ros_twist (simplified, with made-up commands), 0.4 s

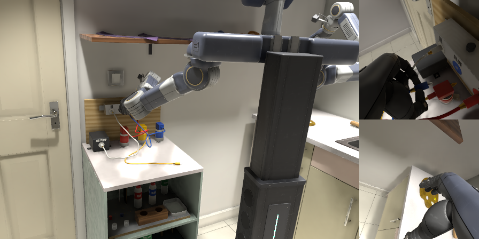R 373 -438 538, 0 0 -100, 100 0 0, 96, tips 15 -12 123, 21 106 124, 4 106 125, -13 107 122, -28 104 102. L 591 426 188, 33 -1 -94, 19 -98 8, 1, tips 18 -35 106, 18 -57 108, 6 -45 62, -10 -43 56, -22 -42 51. Base. Camera -857 519 640, 92 -24 -31, -23 -97 6

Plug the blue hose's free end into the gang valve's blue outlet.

right_twist: {linear: {x: 0.000, y: 0.000, z: 0.000}, angular: {x: 0.00, y: 0.00, z: 0.00}}
right_gripper: {position: 0.096}
right_thumb: {thumb_x: 0.000, thumb_y: 0.000, thumb_z: 0.000}
right_index: {index_x: 0.000, index_y: 0.000, index_z: 0.000}
right_middle: {middle_x: 0.000, middle_y: 0.000, middle_z: 0.000}
right_ring: {ring_x: 0.000, ring_y: 0.000, ring_z: 0.000}
right_little: {little_x: 0.000, little_y: 0.000, little_z: 0.000}
left_twist: {linear: {x: 0.050, y: 0.022, z: -0.020}, angular: {x: -0.03, y: 0.02, z: 0.12}}
left_gripper: {position: 0.000}
left_thumb: {thumb_x: 0.000, thumb_y: 0.000, thumb_z: 0.000}
left_index: {index_x: 0.000, index_y: 0.000, index_z: 0.000}
left_middle: {middle_x: 0.000, middle_y: 0.000, middle_z: 0.000}
left_ring: {ring_x: 0.000, ring_y: 0.000, ring_z: 0.000}
left_little: {little_x: 0.000, little_y: 0.000, little_z: 0.000}
cmd_vel: {linear: {x: 0.000, y: 0.000}, angular: {z: 0.000}}
